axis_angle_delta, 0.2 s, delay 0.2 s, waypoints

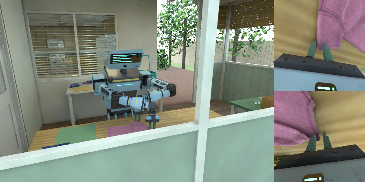R 568 103 826, 26 -11 -96, 10 99 -9, 23. L 317 63 822, 3 -16 -99, 14 -98 16, 24. Base. Camera 1818 -474 1547, -91 32 -26, 34 94 -2

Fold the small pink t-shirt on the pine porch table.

right position: 0.1 0.6 0.0; rotation: 1.00 -0.07 -0.01 7.4; gripper: 3.6
left position: -0.1 0.7 0.0; rotation: 0.99 0.14 -0.04 9.7; gripper: 4.0
base: 0.0 0.1 0.0
